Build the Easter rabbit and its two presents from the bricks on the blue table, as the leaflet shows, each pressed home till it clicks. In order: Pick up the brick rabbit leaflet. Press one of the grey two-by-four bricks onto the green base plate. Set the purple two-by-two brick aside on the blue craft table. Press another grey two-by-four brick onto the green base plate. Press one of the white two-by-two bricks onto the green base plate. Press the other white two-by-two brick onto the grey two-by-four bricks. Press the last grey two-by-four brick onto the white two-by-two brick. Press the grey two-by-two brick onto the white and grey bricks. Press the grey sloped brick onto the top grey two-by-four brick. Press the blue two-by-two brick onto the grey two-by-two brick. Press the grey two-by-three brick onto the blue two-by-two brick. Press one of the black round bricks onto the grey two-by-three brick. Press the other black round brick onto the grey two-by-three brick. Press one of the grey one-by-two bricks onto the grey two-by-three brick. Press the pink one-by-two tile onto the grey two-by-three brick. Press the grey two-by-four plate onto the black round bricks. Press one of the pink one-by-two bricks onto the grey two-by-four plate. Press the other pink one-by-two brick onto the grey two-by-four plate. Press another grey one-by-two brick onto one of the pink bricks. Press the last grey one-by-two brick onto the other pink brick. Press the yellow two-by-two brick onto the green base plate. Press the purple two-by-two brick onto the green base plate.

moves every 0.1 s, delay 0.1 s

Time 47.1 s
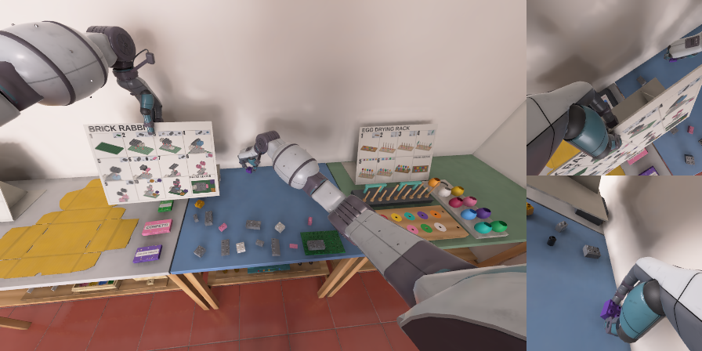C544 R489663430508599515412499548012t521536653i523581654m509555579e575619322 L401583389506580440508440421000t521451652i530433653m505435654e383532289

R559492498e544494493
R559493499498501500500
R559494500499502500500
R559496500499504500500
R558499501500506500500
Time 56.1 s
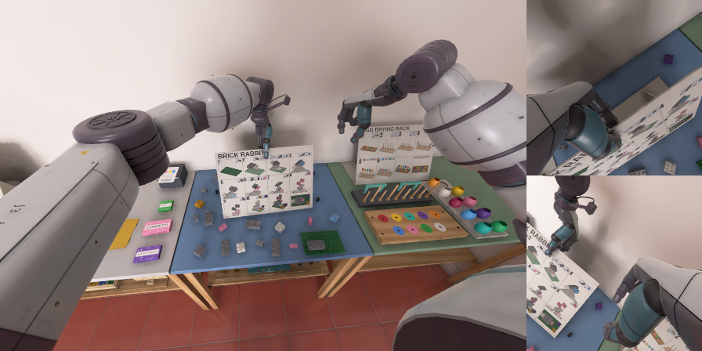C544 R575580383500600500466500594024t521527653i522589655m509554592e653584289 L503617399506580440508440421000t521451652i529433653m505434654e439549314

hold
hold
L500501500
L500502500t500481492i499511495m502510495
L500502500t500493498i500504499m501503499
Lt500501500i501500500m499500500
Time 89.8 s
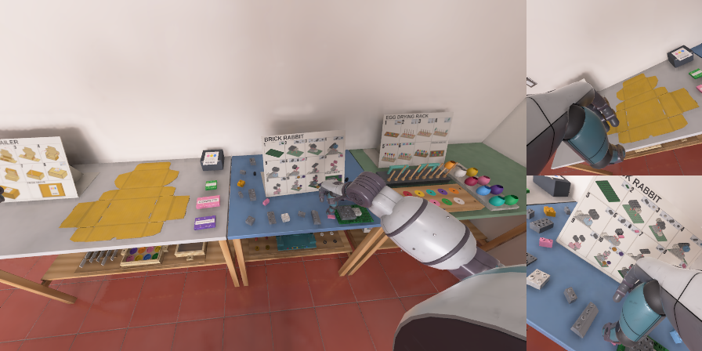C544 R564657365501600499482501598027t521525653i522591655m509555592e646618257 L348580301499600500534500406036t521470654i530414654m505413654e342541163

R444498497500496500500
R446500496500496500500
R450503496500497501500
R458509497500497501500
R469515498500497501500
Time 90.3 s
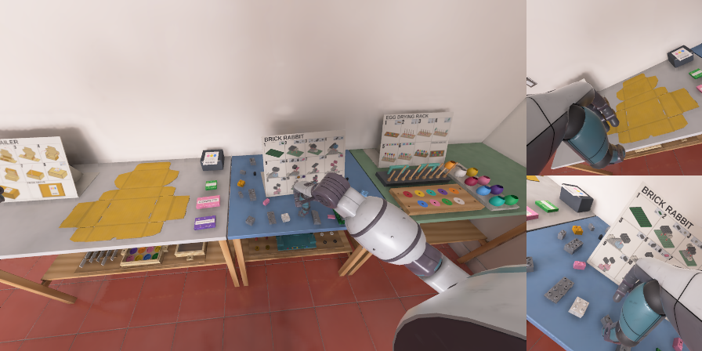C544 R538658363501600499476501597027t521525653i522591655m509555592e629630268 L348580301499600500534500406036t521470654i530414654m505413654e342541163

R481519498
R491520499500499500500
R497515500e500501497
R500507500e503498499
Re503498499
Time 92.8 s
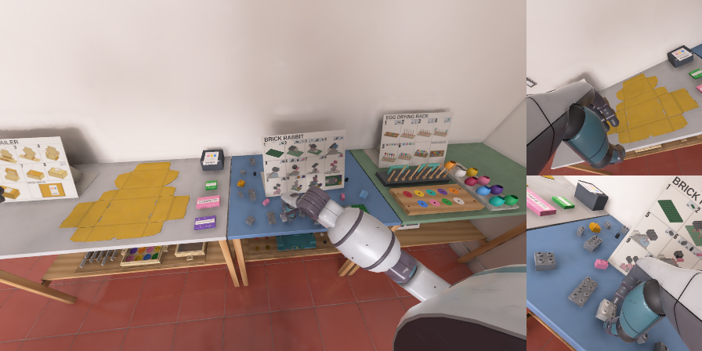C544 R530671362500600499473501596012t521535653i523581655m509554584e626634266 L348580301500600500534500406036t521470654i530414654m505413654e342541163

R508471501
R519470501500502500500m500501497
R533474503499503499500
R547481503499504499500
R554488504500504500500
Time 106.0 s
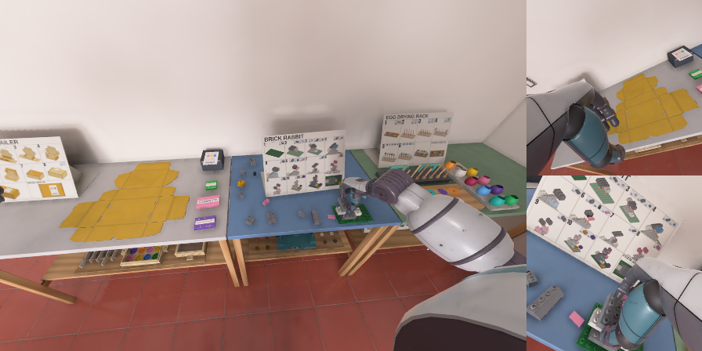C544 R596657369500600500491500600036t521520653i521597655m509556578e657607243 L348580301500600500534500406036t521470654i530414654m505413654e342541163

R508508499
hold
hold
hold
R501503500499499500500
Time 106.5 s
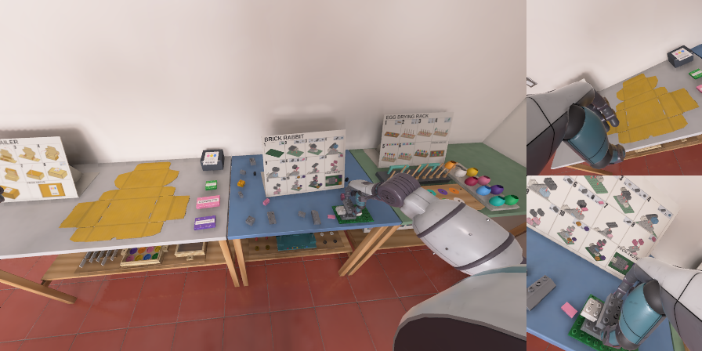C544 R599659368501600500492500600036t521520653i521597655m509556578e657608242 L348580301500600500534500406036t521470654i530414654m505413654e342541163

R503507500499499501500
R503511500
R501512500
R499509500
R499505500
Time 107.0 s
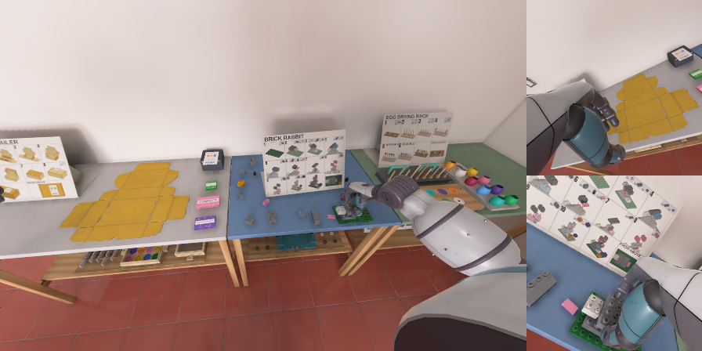C544 R600663368500600499491501600036t521520653i521597655m509556578e656608241 L348580301500600500534500406036t521470654i530414654m505413654e342541163

R498503499t501528494
R498502498
R498502500
R499502502
R500502501
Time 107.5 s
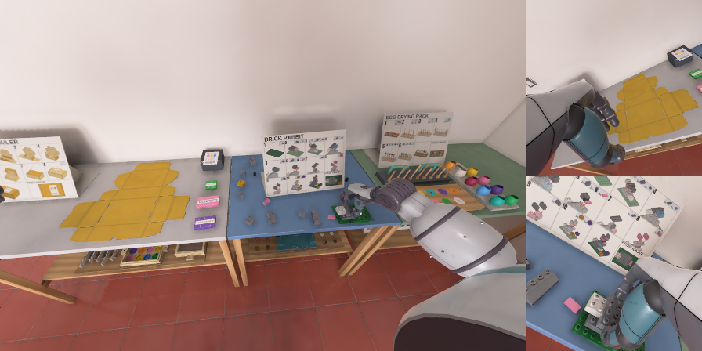C544 R599665368500600499491501600037t521519653i521597655m509556578e656609241 L348580301500600500534500406036t521470654i530414654m505413654e342541163

R500501499
R500501500
R500502502
R500502502
R500503500
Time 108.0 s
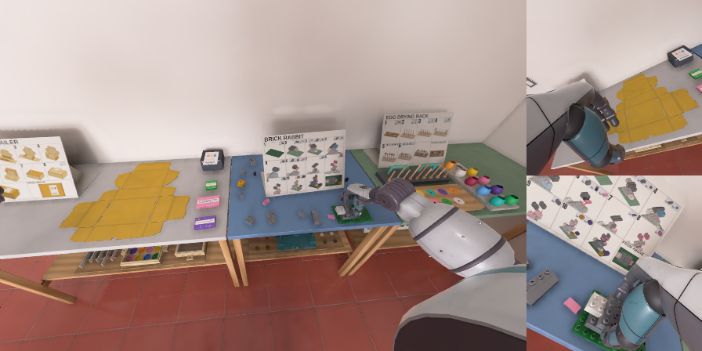C544 R599665369500600499491501600037t521519653i521597655m509556578e656609242 L348580301500600500534500406036t521470654i530414654m505413654e342541163

R500505499
R500506499
hold
Rt503530494i505469494
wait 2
R500503500t501515498i502484498
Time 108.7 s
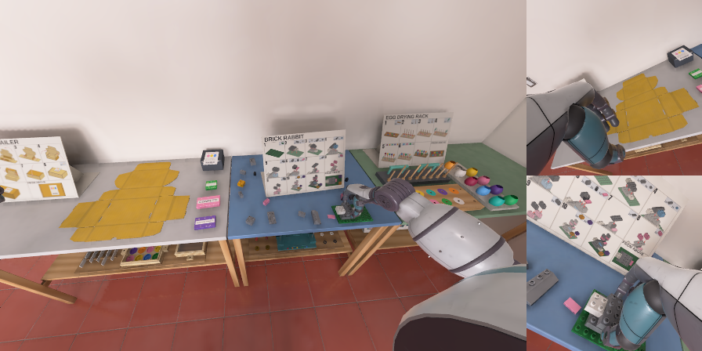C544 R599665369500600499491501600037t521519653i522597655m509556578e656610241 L348580301500600500534500406036t521470654i530414654m505413654e342541164

R500501500500500500500t499500500i499500500
Rt500499500
R500500500i500501500
R500494500t501500500
R500487500t500499500i500501500
R501484497498500500500t500495500i500504500m500500501
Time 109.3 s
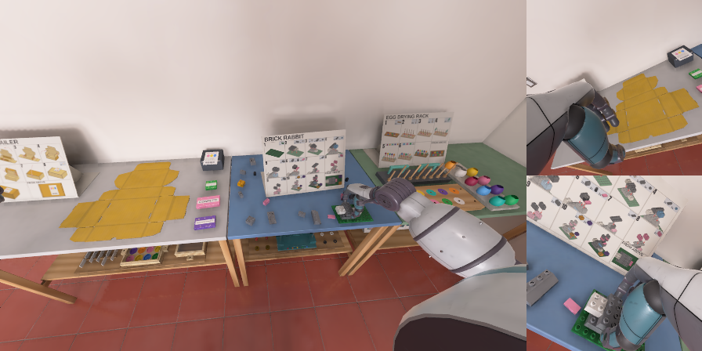C544 R599663368500600500491500600041t521517653i521599655m509556578e656609241 L348580301500600500534500406036t521470654i530414654m505413654e342541163

R501486491495500499500t500492500i500507500m500499506
R501489483491500499500t500495500i500505500m500498509
R502492477489500499500i500502500m500498509
R502497479490500499500i500499500m500500507
R501500485493500500500m499501505
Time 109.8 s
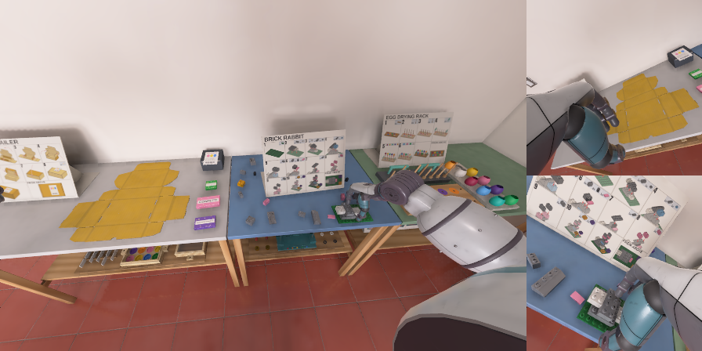C544 R600658360501599487491513599048t521511653i521605655m509553589e660603242 L348580301500600500534500406036t521470654i530414654m505413654e342541163

R501504493496500500500
R500507498m500500502
R500511500
R500514500
R500518499t501501500i501503500
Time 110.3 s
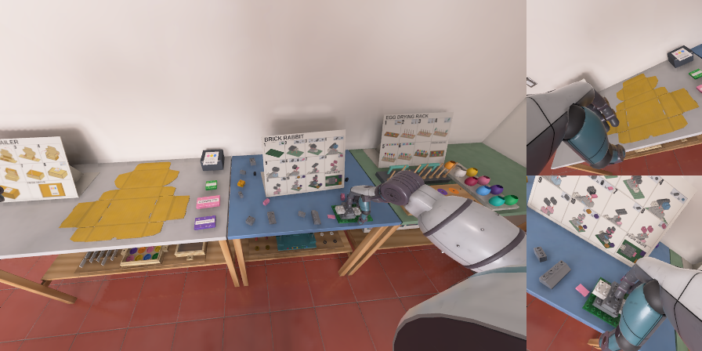C544 R600660359501599485491515599047t521511653i521602654m509554592e660603242 L348580301500600500534500406036t521470654i530414654m505413654e342541164

R501520499
R501518498i501505500
Ri501507501
Ri501508501
hold
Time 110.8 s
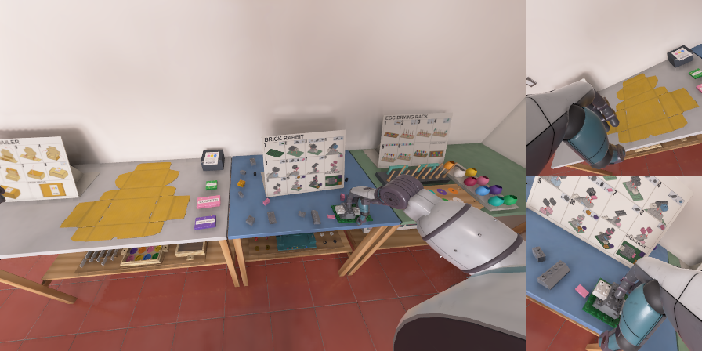C544 R600661360501599489491511599046t522511653i521600654m509554592e660605241 L348581301500600500534500406036t521470654i530414654m505413654e342541164

Ri502509501
R501508499495500500500i502510501
R501493500498500500500i502511501
R498479501500499500500
R495468502501496500500e508484507
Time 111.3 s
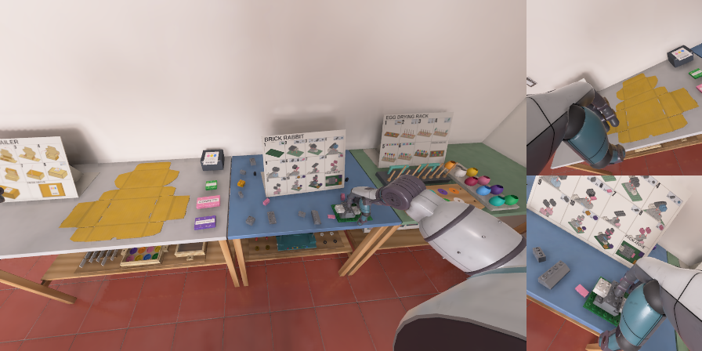C544 R600657358501599490491510599051t522511653i523610655m509554593e659604238 L348580301500600500534500406036t521470654i530414654m505413654e342540163

R485468500500492501500t500504500i499496500
R471475499500489501500t500508500i499491500
R457484499500487501500t500511500i499489500
R449492501501487501500t500510500i500489500
R446499501501487502500t500502500i500489500
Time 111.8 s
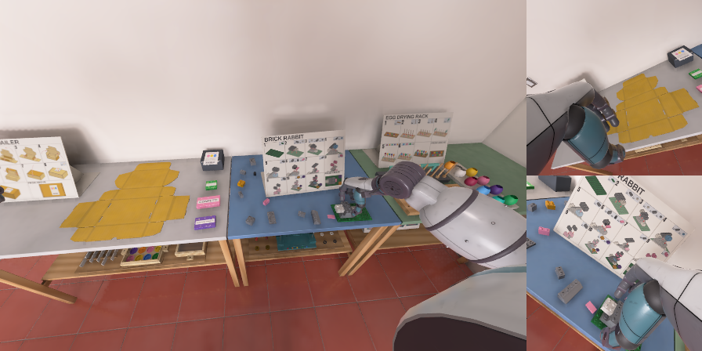C544 R584647359502600491473509596035t522522653i522599655m509554593e662598249 L348580301500600500534500406036t521470654i530414654m505413654e342541164

R445503500501487502500t500501500i500495500
R444504499501487502500t500502500i500495500
R444505500502487502500
R444505500502487502500t500501500i500496500
R443505500502487502500t500506499i501491499m500500497
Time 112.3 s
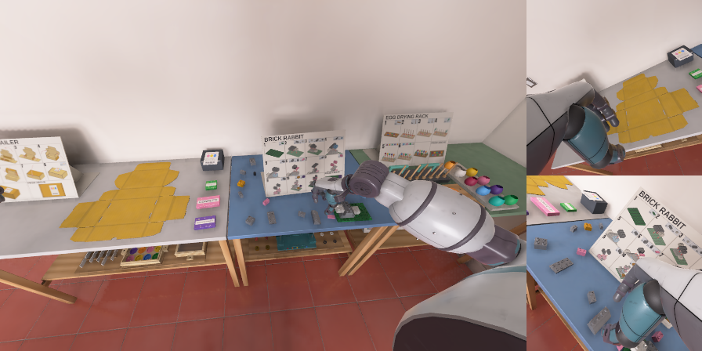C544 R557648359502600494453506588028t521524653i522591655m509554592e655602265 L348580301499600500534500406036t521470654i530414654m505413654e342541164

R443504500502487502500t500501500i500500499m500500501
R443503501502486502500i500503500m500500501
R444503501501486502500
R444502500501487501500
R444502500502487501500t500499500
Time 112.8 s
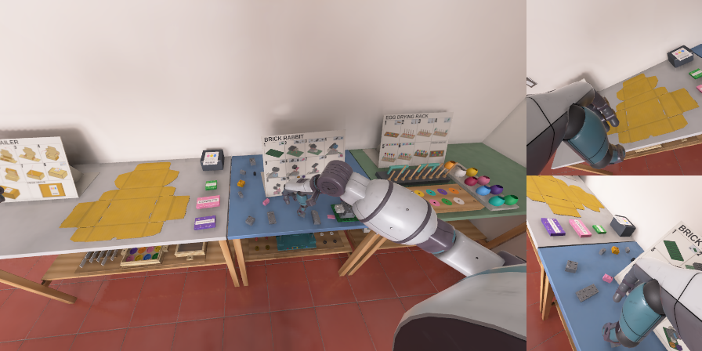C544 R528650359501600496434504575027t521526653i522591655m509554593e639615280 L348580301499600500534500406036t521470654i530414654m505413654e342541163

R444502500502487501500
R445504500502488501500
R445506500502488501500
R448510500501487501500
R454515500500487501500
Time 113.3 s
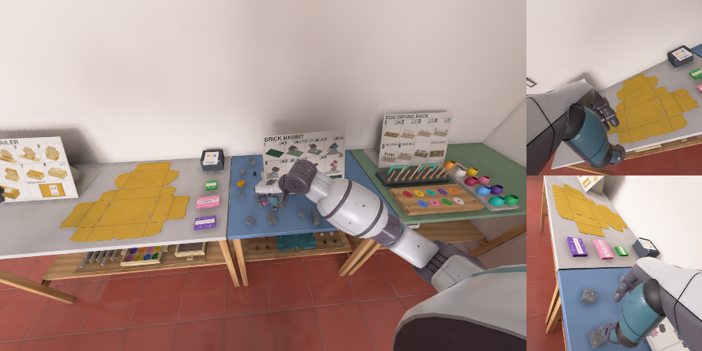C544 R501653359501600499419501558027t521525653i522591655m509554593e618626292 L348580301499600500534500406036t521470654i530414654m505413654e342541164

R464521500500489501500
R476525500501491501500
R488525500501494501500
R495522500500496501500
R499516500
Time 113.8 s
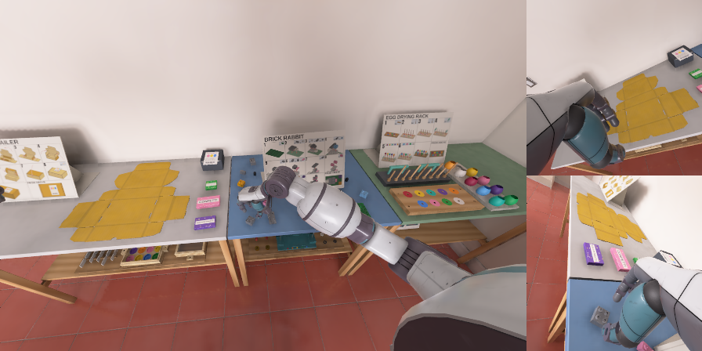C544 R489664358501600499411501546027t521525653i522591655m509554593e609630294 L348580301500600500534500406036t521470654i530414654m505413654e342541163

hold
hold
hold
hold
R500503500
R500507500
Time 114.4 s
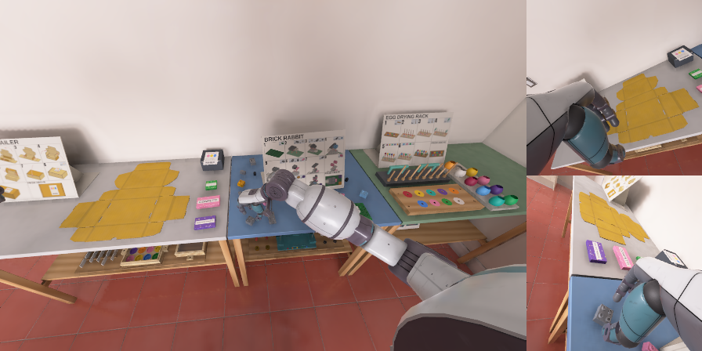C544 R489666358500600499411501546027t521525653i522591655m509554593e609630293 L348580301500600500534500406036t521470654i530414654m505413654e342541163

R500511500
R500513500t500502500i500498500
R500512499t500505500i500495500
R499510499t500508500i501492500
R499505500t500510500i501490500
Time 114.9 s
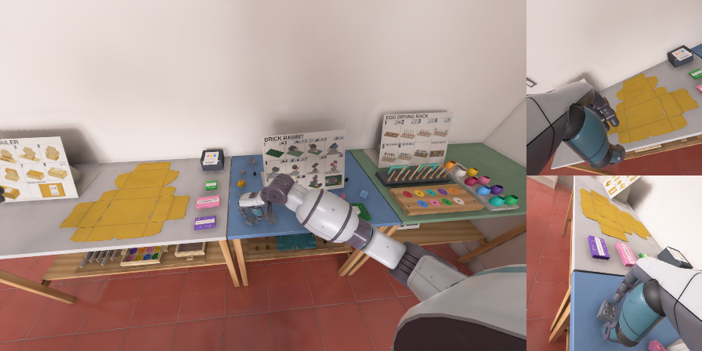C544 R489672358500600499411501546021t521530653i522587655m509554593e609632292 L348580301500600500534500406036t521470654i530414654m505413654e342541163

Rt500510500i501489500
Rt500501500i500498500
Rt501509497i502490497m500500498
Rt502520494i503480493m500499496
Rt503525492i504476491
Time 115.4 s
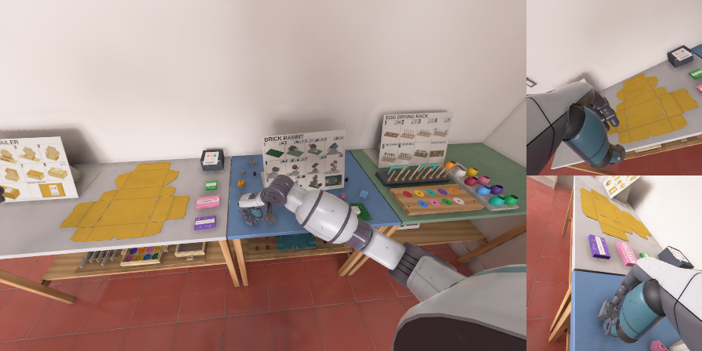C544 R489672358500600499411501546013t521534653i523581655m509554591e609632291 L348580301500600500534500406036t521470654i530414654m505413654e342541163

Rm500500496
Rt503527492i504475492m500500496
Rt503526492m500500496
R501496500m500500496
R501488500500501500500
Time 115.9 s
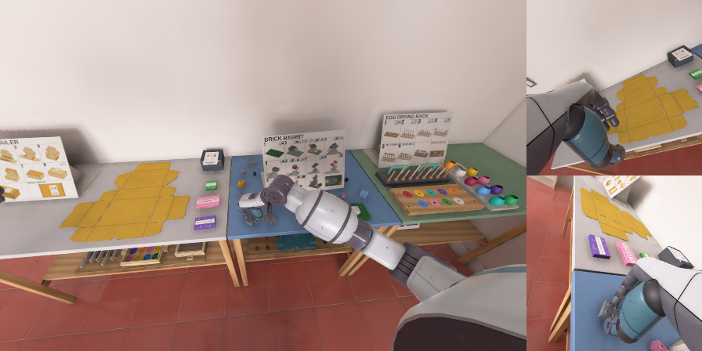C544 R489672358500600499411501546012t521535653i523580655m509554584e609632291 L348581301500600500534500406036t521470654i530414654m505413654e342541163

R503478501500503500500m500500496
R507471501500505500500
R517468501500507499500
R530470502500509499500m500501498
R543475503500511500500
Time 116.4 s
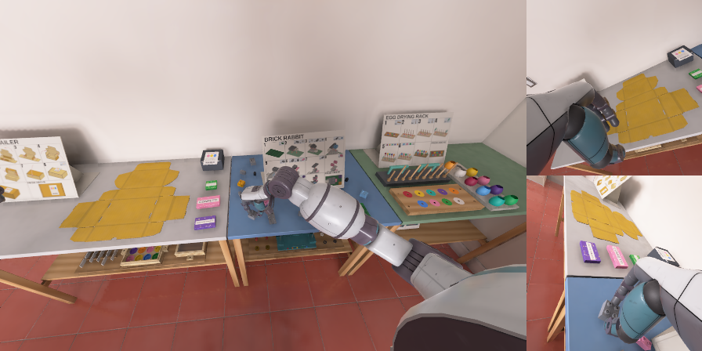C544 R496658359501600500416501554012t521535653i523580655m509554580e614628292 L348581301500600500534500406036t521470654i530414654m505413654e342541163

R552482504500512500500
R556488504500513500500m500501499e541483478
R557493505499513500500e540481476
R557497505499512500500e540479475
R557497506500512499500
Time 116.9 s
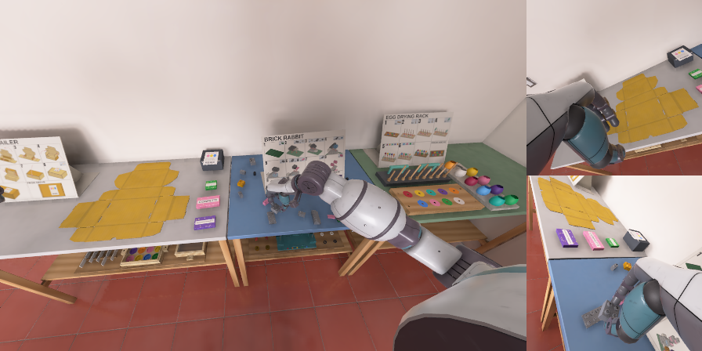C544 R523652362500600499429500571013t521535653i523580655m509555579e635618282 L348580301500600500534500406036t521470654i530414654m505413654e342541163

R558499504500512499500
R558497505500512499500
R558497505500513500500
R557497505500513500500
R557498505500513499500e527474472
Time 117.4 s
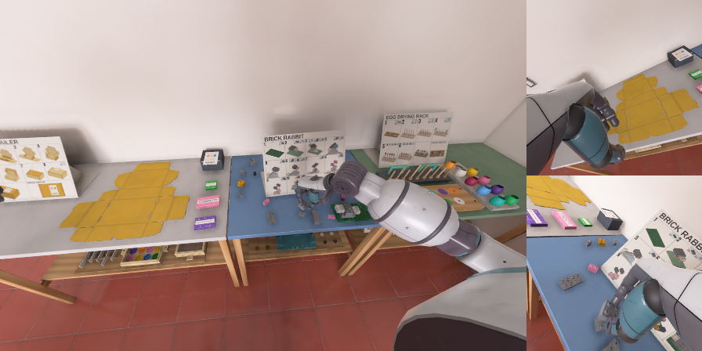C544 R552650364500600500446500584013t521535653i523580655m509555579e653603269 L348580301500600500534500406036t521470654i530414654m505413654e342541163

R558497505500512499500e522477472
R558497505500512499500
R558497505500512499500
R557498505500513499500
R557499505499513499500
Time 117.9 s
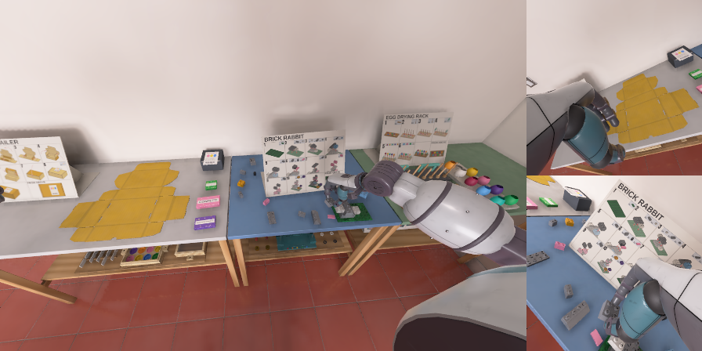C544 R581648367500600500465500594013t521535653i523580655m509555579e663594254 L348580301500600500534500406036t521470654i530414654m505413654e342541163

R556501505500512499500
R553505505500512499500
R544512503500512499500
R533518503500512499500
R521521502500509499500
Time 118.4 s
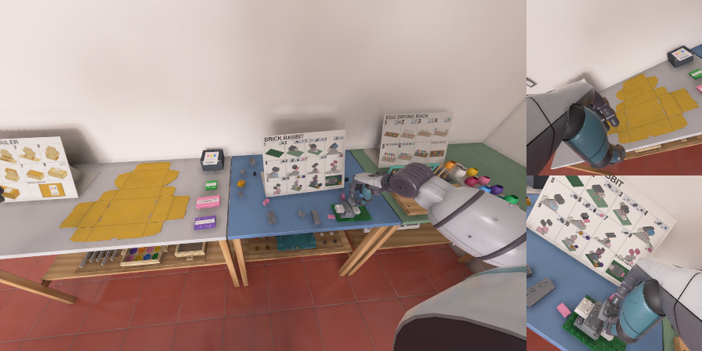C544 R605652369500600500486500599013t521535653i523580655m509555579e663598243 L348580301500600500534500406036t521470654i530414654m505413654e342541163

R509521502500505499500
R502516501500503499500
hold
hold
hold
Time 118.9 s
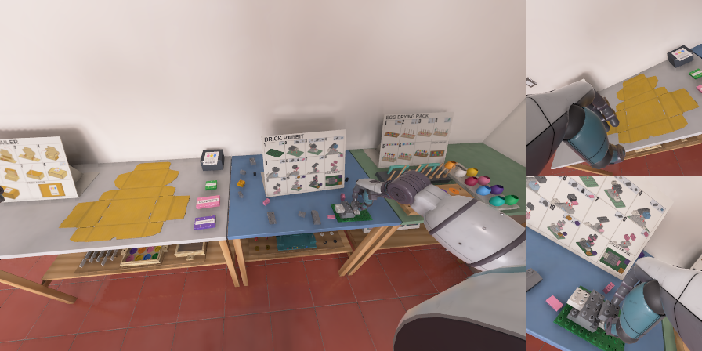C544 R607658370501600499491501600013t521535653i523580655m509555579e661601241 L348580301500600500534500406036t521470654i530414654m505413654e342541163

hold
R501504503500501501500
R502508505500503501500
R502512505500503501500
R500512502
R499510500
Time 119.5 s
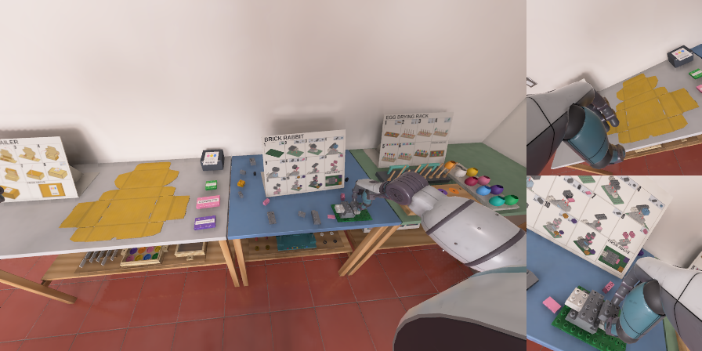C544 R608662371499600499494501600013t521535653i523580655m509555579e659604242 L348580301500600500534500406036t521470654i530414654m505413654e342541163

R499506499
R498503499
R498502498
R498502500
R499502502
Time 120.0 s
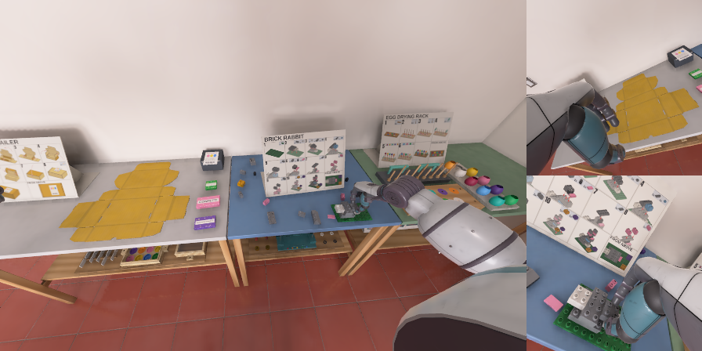C544 R607664371500600500494500600013t521535653i523580655m509555579e659605241 L348580301500600500534500406036t521470654i530414654m505413654e342541163

R499502501
R499502499
R500502500
R500502502
R500503501
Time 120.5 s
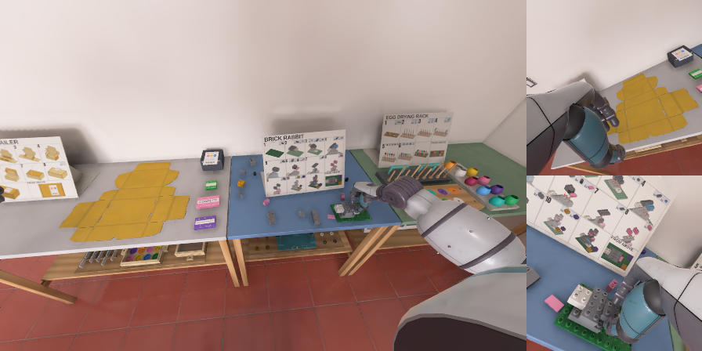C544 R607664371500600500494500600013t521535653i523580655m509555579e659605242 L348580301500600500534500406036t521470654i530414654m505413654e342541163

R500504500
R500506499
R500509499
R500510499
R500509499
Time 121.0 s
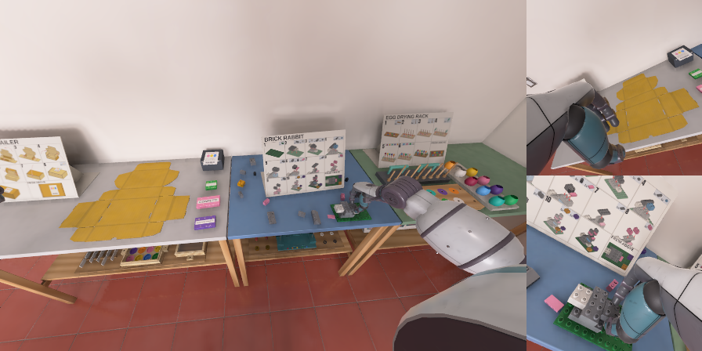C544 R607665372500600500494500600013t521535653i523580655m509555579e658606242 L348580301500600500534500406036t521470654i530414654m505413654e342541164

hold
hold
R501505500t503519495i503481494
R500501500t501507499i501493499
R500501500t500499500i500501500
hold
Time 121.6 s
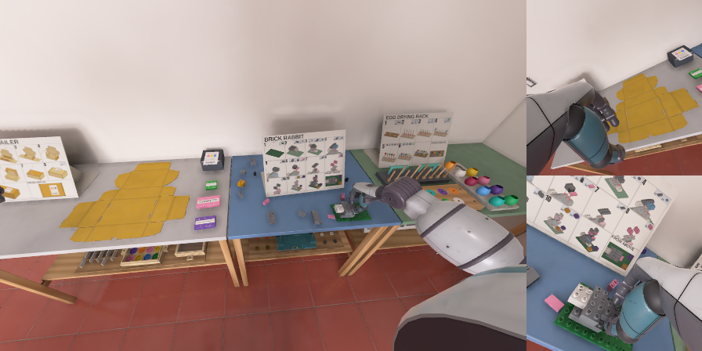C544 R607665371500600500494500600014t521534653i523581655m509555579e658605242 L348580301500600500534500406036t521470654i530414654m505413654e342541163

hold
Rt500499500i500500499
Rt500497500i500502500
Rt500494500i499506500m500499504
Ri499507500m500500507
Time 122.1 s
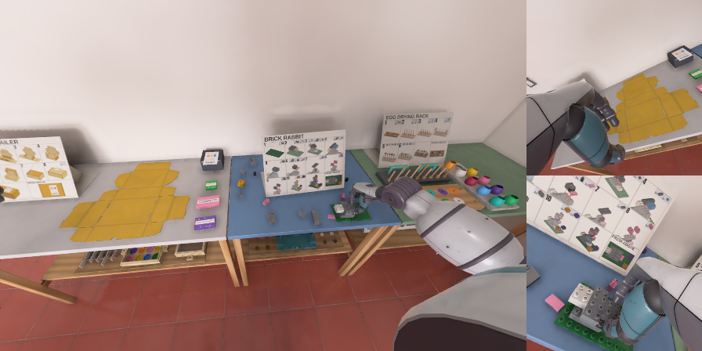C544 R607666371500600499494500600020t520530653i523585655m509555579e658606242 L348580301500600500534500406036t521470654i530414654m505413654e342541163

Rt501497500i500504500m500501509
R500495500m500500508
R500487500i500499500m500499506
R500480500500497500500t500496500i499503500m500499504
R500480499500493500500t500492500i499507500
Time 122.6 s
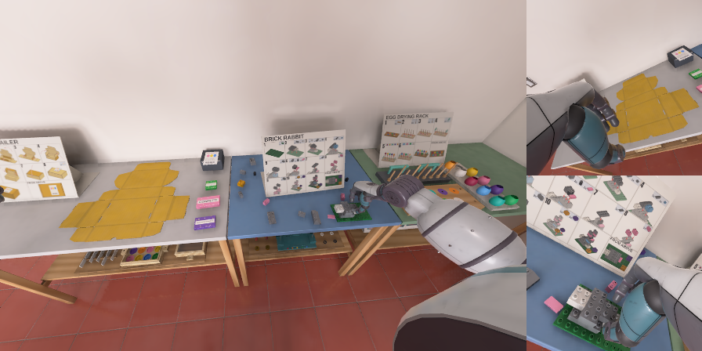C544 R606661371499600500493500600025t521527653i522590655m509554591e659604242 L348580301500600500534500406036t521470654i530414654m505413654e342541163

R500483498500488500500t500490500i499510500m499500502
R499487496499484500500t500489500i499511500
R498488495499481500500t500489500i500511500m500500501
R497491493500480500500t500492500
R496492492500479500500
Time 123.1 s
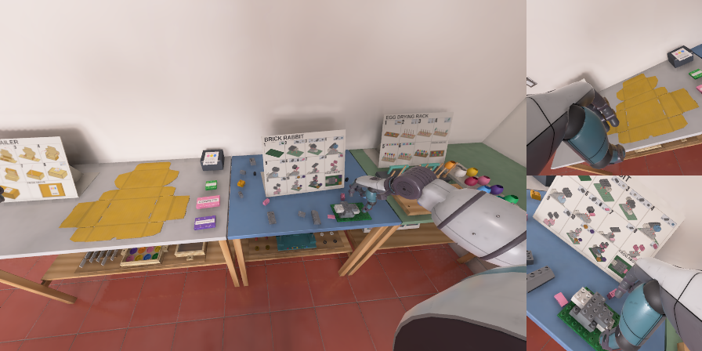C544 R606654369500600500466500594049t521511653i521606655m509554593e666592243 L348580301500600500534500406036t521470654i530414654m505413654e342541163

R495495491500479500500
R494495492500479501500
R494497491499479501500
R494498491499479500500
R494499491500479500500
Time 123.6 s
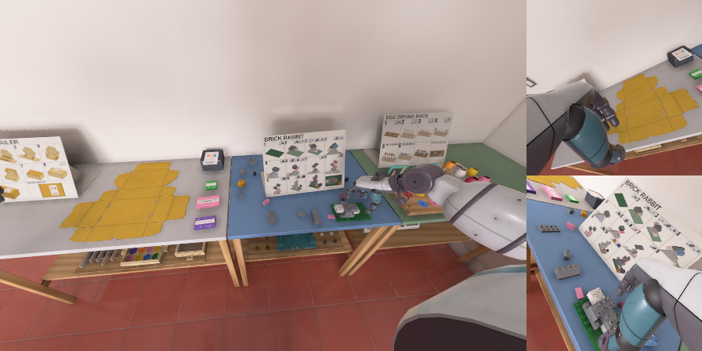C544 R603652365501600500434500576051t521510653i521607655m509554593e669583246 L348580301500600500534500406036t521470654i530414654m505413654e342541163

R493500491500479500500
R492500491499479500500
R492501492499479500500
R492501493500479500500
R491501494500479500500
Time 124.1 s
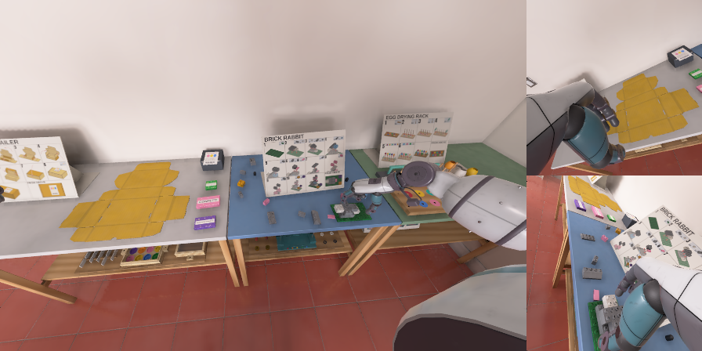C544 R599652361501600501412500547051t521510653i521607655m509554593e669581250 L348580301500600500534500406036t521470654i530414654m505413654e342541163

R491501494499479500500
R490501495499479500500
R490502496499479500500
R490502497500479500500e498487526
R489502498500479500500
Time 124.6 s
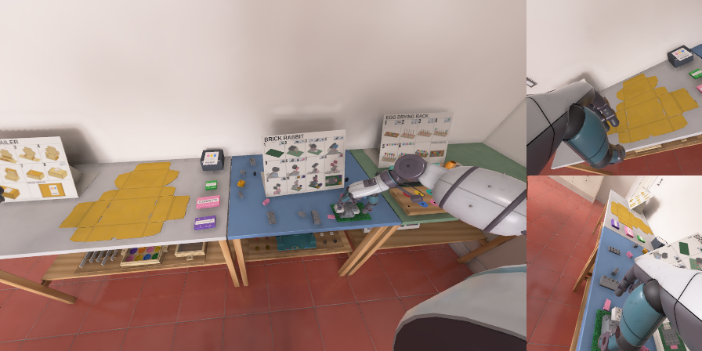C544 R594652358501600501401501512051t521510653i521607655m509554593e668576261 L348580301499600500534500406036t521470654i530414654m505413654e342541163

R489502499499480500500
R488501500499481500500e494488530
R489502500499482501500e493491528
R489503501500482500500e490506522
R488504501500481500500e487523516
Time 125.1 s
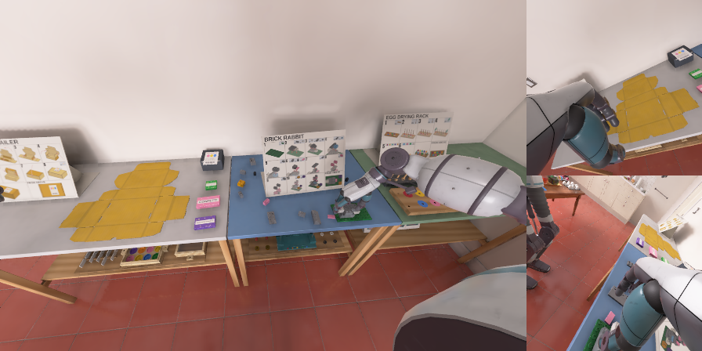C544 R588654358500600501402500478051t521510653i521607655m509554593e665573274 L348580301500600500534500406036t521470654i530414654m505413654e342541163

R485503502500480500500e482533518
R485504503499480500500e479535520
R483504504499479500500e478532521
R484505504500479499500
R483505504500479499500
